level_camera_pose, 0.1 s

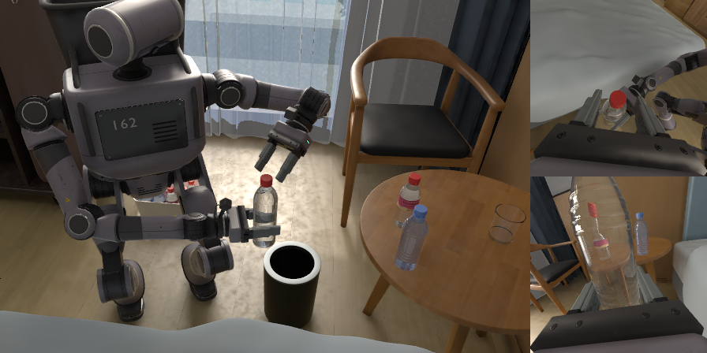R 39 840 916, 99 4 16, 16 0 -99, 58. L 26 678 924, -51 62 -60, -76 0 65, 58. Camera 1533, 1 60 80, 100 -2 0
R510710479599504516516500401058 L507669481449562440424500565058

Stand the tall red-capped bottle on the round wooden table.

R510710479599504516516500401052 L505672478449562440424500564058
